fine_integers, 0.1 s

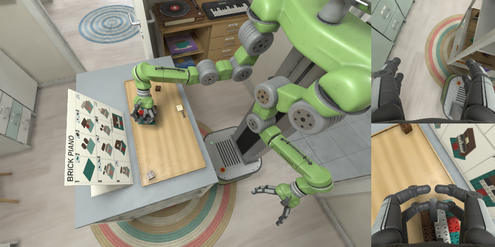R 618 -120 80, 25 46 -85, 89 -46 1, 6, tips 18 -11 131, 18 11 131, -18 13 131, -18 -13 131. L 168 421 -10, 52 16 -84, 27 -96 -2, 126, tips 18 74 147, 18 -74 147, -18 -74 147, -18 74 147. Base. Camera 542 343 835, -15 -46 -88, -96 30 1
61754,-11956,7972,-23796,-14466,-6793,618,1842,-1135,13073,1842,1083,13055,-1842,1286,13132,-1842,-1289,13133,16769,42093,-993,-28959,-3982,-8618,12610,1842,7400,14657,1842,-7408,14653,-1842,-7408,14653,-1842,7407,14654,0,0,0

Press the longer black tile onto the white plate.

60893,-13996,7881,-22806,-15665,-6352,634,1842,-1130,13073,1842,1101,13068,-1842,185,12535,-1842,-189,12536,16780,42083,-977,-28957,-3982,-8614,12610,1842,7402,14657,1842,-7409,14653,-1842,-7409,14653,-1842,7410,14653,1,-4,3
